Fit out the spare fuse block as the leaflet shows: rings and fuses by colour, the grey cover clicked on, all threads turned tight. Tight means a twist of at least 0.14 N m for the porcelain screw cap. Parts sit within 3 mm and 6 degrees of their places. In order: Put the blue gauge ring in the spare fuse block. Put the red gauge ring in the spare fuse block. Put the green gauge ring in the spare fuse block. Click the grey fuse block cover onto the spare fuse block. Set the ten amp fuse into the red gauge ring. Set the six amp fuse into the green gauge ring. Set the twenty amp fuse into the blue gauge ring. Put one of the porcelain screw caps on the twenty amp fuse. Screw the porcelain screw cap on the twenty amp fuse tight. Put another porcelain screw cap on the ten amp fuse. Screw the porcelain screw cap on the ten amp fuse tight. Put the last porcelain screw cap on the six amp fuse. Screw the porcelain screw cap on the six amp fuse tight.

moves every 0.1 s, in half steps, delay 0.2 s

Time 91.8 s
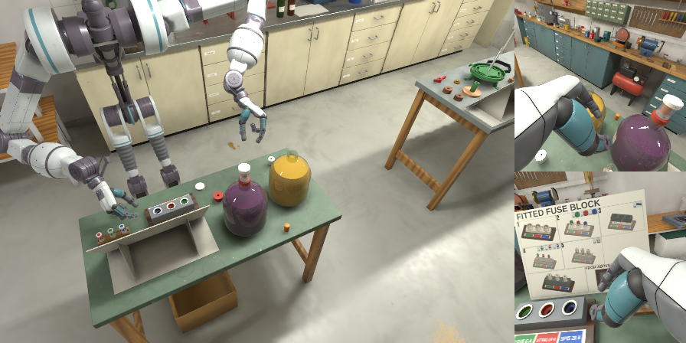C547 R369768443564576509513501401012t522535652i523580653m509554591e225731513 L495720503487575435402500520024t521473654i522412655m508446593e501619636

R393494458498530500500e455476555
R393496458500530498500e459478556
R395500459500530498500e467484556
R406510461500528500500e479492552
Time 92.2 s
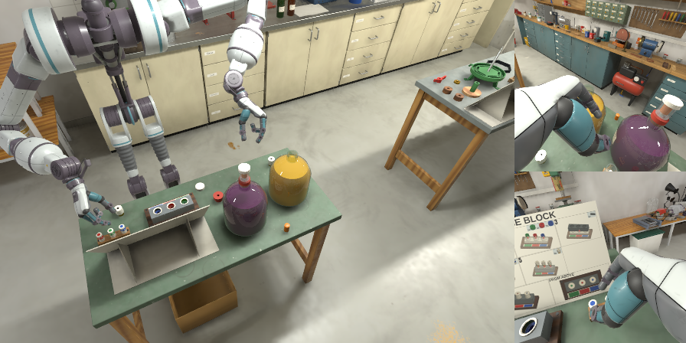C547 R346766434565576495492500400022t521529653i522588655m509554593e215725524 L495719503487575435402500520024t521473654i522412655m508446593e501619637

R444524469498520500500
R484540481
R505536493500504500500 L502504500500500500500
R505514495 L502500500
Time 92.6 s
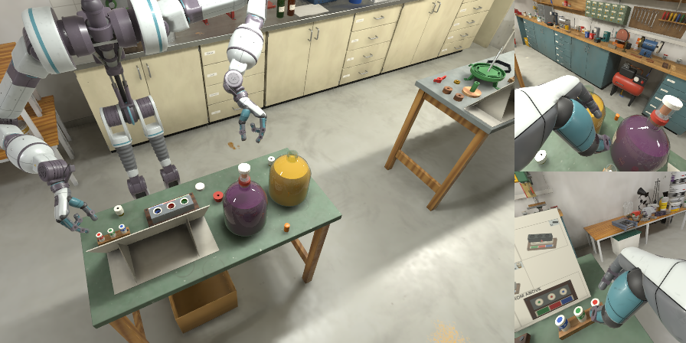C547 R334770428565575487479500402022t521529653i522588655m509554593e212724531 L495719503487575435402500520024t521473654i522412655m508446593e501620637

hold
hold
hold
hold
